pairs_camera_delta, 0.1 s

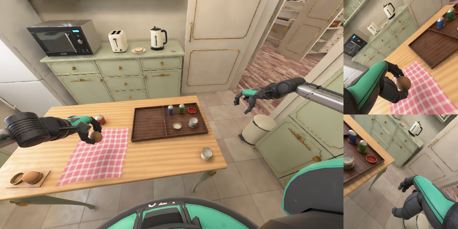R 371 -38 610, -1 68 73, -30 -70 65, 54, tips 15 12 125, 23 81 126, 6 81 125, -10 40 66, -22 39 59. L -321 90 478, 0 68 73, 7 73 -68, 34, tips 15 -21 125, 24 -72 125, 7 -69 126, -10 -42 58, -22 -41 52. Base. Head -8 46. Camera 564, 0 -68 -74

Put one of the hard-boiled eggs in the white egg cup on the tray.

R: position x=+0 y=+0 z=+0 grip=+1 thumb thumb_x=+0 thumb_y=+0 thumb_z=+0 index index_x=+0 index_y=+0 index_z=+0 middle middle_x=+0 middle_y=+0 middle_z=+0 ring ring_x=+0 ring_y=+0 ring_z=+0 little little_x=+0 little_y=+0 little_z=+0 | L: position x=+54 y=-15 z=+13 rotation rx=+0.5 ry=+3.1 rz=+2.6 grip=-15 thumb thumb_x=+2 thumb_y=-8 thumb_z=-2 index index_x=-1 index_y=+4 index_z=-1 middle middle_x=-1 middle_y=+5 middle_z=-2 ring ring_x=-1 ring_y=-1 ring_z=-1 little little_x=+0 little_y=+0 little_z=+0
